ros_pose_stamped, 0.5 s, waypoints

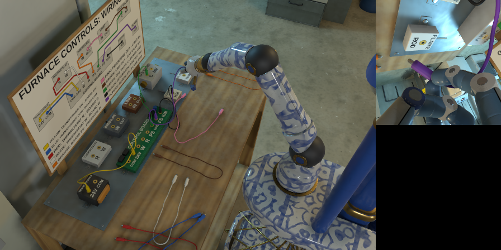R 628 -308 981, 58 -43 -69, 77 0 64, 13, tips 0 28 102, 7 -4 140, -6 -4 140. Base. Camera 127 798 2071, 26 -58 -77, -91 -42 1
pose: {position: {x: 0.6280, y: -0.3082, z: 0.9810}, orientation: {x: 0.702, y: 0.595, z: 0.088, w: 0.381}}
gripper: {position: 0.0131}
thumb: {thumb_x: 0.0000, thumb_y: 0.0280, thumb_z: 0.1019}
index: {index_x: 0.0072, index_y: -0.0041, index_z: 0.1399}
middle: {middle_x: -0.0065, middle_y: -0.0035, middle_z: 0.1398}
base: {forward: 0.0000, left: 0.0000, turn_left: 0.000}

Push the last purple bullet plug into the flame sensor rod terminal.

pose: {position: {x: 0.6755, y: -0.3681, z: 0.9428}, orientation: {x: 0.756, y: 0.480, z: 0.244, w: 0.372}}
gripper: {position: 0.0175}
thumb: {thumb_x: 0.0000, thumb_y: 0.0286, thumb_z: 0.1020}
index: {index_x: -0.0092, index_y: -0.0056, index_z: 0.1290}
middle: {middle_x: 0.0101, middle_y: -0.0057, middle_z: 0.1294}
base: {forward: 0.0000, left: 0.0003, turn_left: 0.000}
